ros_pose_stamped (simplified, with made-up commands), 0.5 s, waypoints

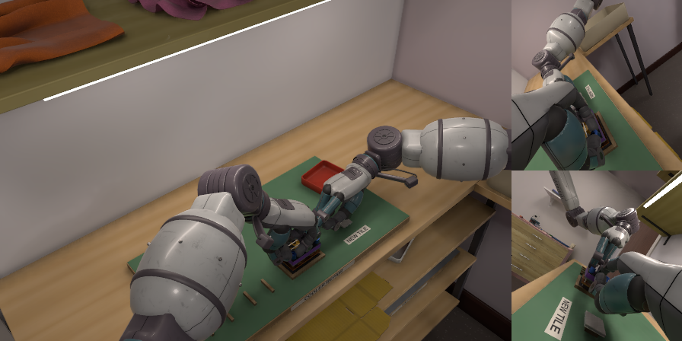R 620 -94 25, -1 61 -80, 1 80 61, 0, tips 44 95 117, 40 136 150, 8 49 80. L 587 32 64, 0 0 -100, 10 99 0, 0, tips 23 -45 132, 27 -72 136, 9 -56 79. Base. Camera 135 471 799, 61 -48 -63, -64 -77 -3
right_pose: {position: {x: 0.6196, y: -0.0936, z: 0.0249}, orientation: {x: -0.002, y: -0.947, z: -0.320, w: 0.004}}
right_gripper: {position: 0.0000}
right_thumb: {thumb_x: 0.0442, thumb_y: 0.0952, thumb_z: 0.1169}
right_index: {index_x: 0.0402, index_y: 0.1357, index_z: 0.1498}
right_middle: {middle_x: 0.0075, middle_y: 0.0495, middle_z: 0.0802}
left_pose: {position: {x: 0.5873, y: 0.0323, z: 0.0639}, orientation: {x: -0.051, y: -0.999, z: -0.001, w: 0.002}}
left_gripper: {position: 0.0000}
left_thumb: {thumb_x: 0.0234, thumb_y: -0.0454, thumb_z: 0.1325}
left_index: {index_x: 0.0271, index_y: -0.0724, index_z: 0.1357}
left_middle: {middle_x: 0.0089, middle_y: -0.0558, middle_z: 0.0789}
base: {forward: 0.0000, left: 0.0000, turn_left: 0.000}

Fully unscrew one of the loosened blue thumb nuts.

right_pose: {position: {x: 0.6199, y: -0.0949, z: 0.0127}, orientation: {x: 0.000, y: -0.955, z: -0.298, w: 0.000}}
right_thumb: {thumb_x: 0.0441, thumb_y: 0.0954, thumb_z: 0.1167}
right_index: {index_x: 0.0381, index_y: 0.1096, index_z: 0.1558}
right_middle: {middle_x: 0.0075, middle_y: 0.0495, middle_z: 0.0801}
left_pose: {position: {x: 0.5905, y: 0.0348, z: 0.0634}, orientation: {x: 0.116, y: -0.993, z: 0.000, w: 0.000}}
left_thumb: {thumb_x: 0.0272, thumb_y: -0.0616, thumb_z: 0.1231}
left_index: {index_x: 0.0308, index_y: -0.0537, index_z: 0.1245}
left_middle: {middle_x: 0.0089, middle_y: -0.0558, middle_z: 0.0788}
base: {forward: 0.0000, left: 0.0001, turn_left: 0.000}
